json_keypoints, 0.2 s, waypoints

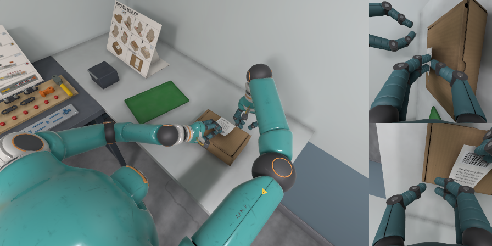R 605 -173 143, 0 -11 -99, -13 98 -11, 16, tips 0 -17 146, 12 16 146, -12 16 147. L 529 -84 115, 79 -41 -45, -48 4 -88, 0, tips 0 7 146, 12 -6 147, -12 -8 147. Base. Camera 80 -233 759, 50 34 -80, 58 -81 2
{"right": {"points": [605.1, -159.4, 261.8, 607.4, -190.7, 144.6, 602.6, -155.3, 140.6], "thumb": [0.0, -17.2, 145.6], "index": [11.5, 16.0, 146.5], "middle": [-11.5, 15.6, 146.7]}, "left": {"points": [434.4, -35.2, 169.7, 524.7, -83.8, 106.6, 534.3, -84.6, 124.1], "thumb": [0.0, 7.1, 145.7], "index": [11.5, -6.4, 146.6], "middle": [-11.5, -8.0, 147.0]}, "base": [0.0, 0.0, 0.000]}

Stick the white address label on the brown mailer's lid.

{"right": {"points": [608.7, -129.6, 251.3, 611.1, -161.0, 134.1, 606.3, -125.4, 130.1], "thumb": [0.0, -17.5, 145.1], "index": [11.5, 15.9, 146.5]}, "left": {"points": [432.6, -34.8, 165.9, 522.0, -83.3, 101.5, 531.8, -84.2, 118.9], "thumb": [0.0, 3.8, 144.1], "index": [11.5, -3.1, 144.9], "middle": [-11.5, -5.1, 145.8]}}
